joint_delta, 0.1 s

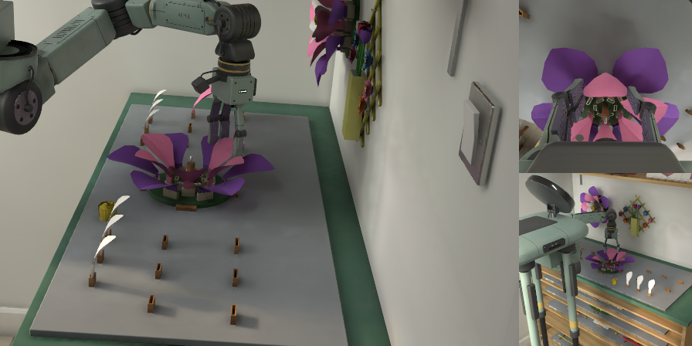R joints -65 110 77 109 -114 -96 -78, 661 44 105, -1 -1 -100, 49 -87 0, 70. Torso joints 575. Base. Camera 668 -1512 695, 4 92 -39, 100 -1 8

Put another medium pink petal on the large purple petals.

R499500500500500500501499 B500500500
